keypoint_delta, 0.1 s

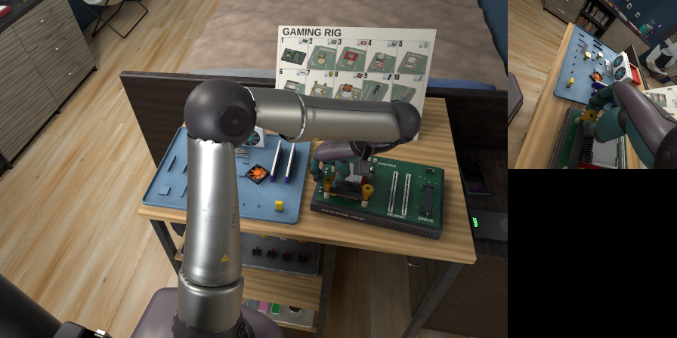R 119 668 567, 0 100 0, -86 0 50, 16, tips 16 32 123, 23 63 124, 6 63 124, -10 40 63, -21 39 57. Base. Camera 774, -6 73 68, 100 8 0

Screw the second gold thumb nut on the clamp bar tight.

R499499501487501506514501493t503532486i498486495m500485493r500500498l501500498 B500500500
